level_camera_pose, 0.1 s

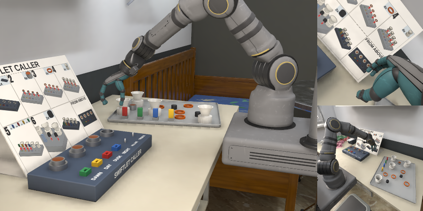R -153 280 1161, 0 100 -1, -97 0 24, 46, tips 12 10 105, 20 68 105, 5 68 105. Base. Camera 395, 0 24 97, 100 -1 0
R462570540500600499403500524046t500500500i500500500m500500500 B500500500

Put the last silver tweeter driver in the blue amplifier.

R464570561500600500406500535046
